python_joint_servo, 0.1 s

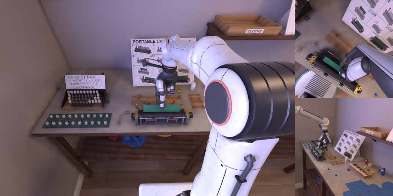R joints -5 9 102 -21 78 -20, 514 71 88, -57 0 -82, 82 4 -57, 4, tips 21 52 176, 33 78 177, 9 77 177, -14 61 80, -31 60 72. Torso joints 409. Base. Camera 23 155 628, 71 -2 -71, -2 -100 0
arm.servo_j([-0.088, 0.162, 1.780, -0.361, 1.365, -0.341])
arm.gripper.move(0.004)
arm.move_thumb(0.021, 0.052, 0.176)
arm.move_index(0.033, 0.078, 0.177)
arm.move_middle(0.009, 0.077, 0.177)
arm.move_ring(-0.014, 0.061, 0.080)
arm.move_little(-0.031, 0.060, 0.072)
torso.move(0.409)
base.move(0.000, 0.000, 0.000)

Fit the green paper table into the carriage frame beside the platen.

arm.servo_j([-0.088, 0.169, 1.753, -0.371, 1.392, -0.350])
arm.gripper.move(0.014)
arm.move_thumb(0.021, 0.048, 0.176)
arm.move_index(0.033, 0.083, 0.178)
arm.move_middle(0.009, 0.084, 0.178)
arm.move_ring(-0.014, 0.060, 0.085)
arm.move_little(-0.031, 0.057, 0.076)
